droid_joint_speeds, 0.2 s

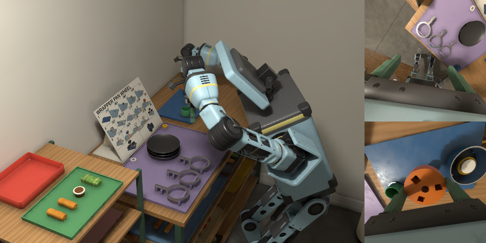R joints 111 87 -80 61 88 -95 1, 372 -743 968, 0 1 -100, -45 -89 -1, 87. L joints 147 19 -76 84 -60 115 -104, 425 76 1266, 0 0 -100, 0 -100 0, 110. Torso joints 420. Base. Camera 573 1596 2193, -6 -84 -54, -100 7 0

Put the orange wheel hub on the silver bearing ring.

[-0.17, 0.01, -0.07, 0.00, 0.11, 0.21, 0.01, 0.30, 0.00, 0.00, 0.00, 0.00, 0.00, 0.00, 0.00, 0.00, 0.000, 0.000, 0.000, 0.00]
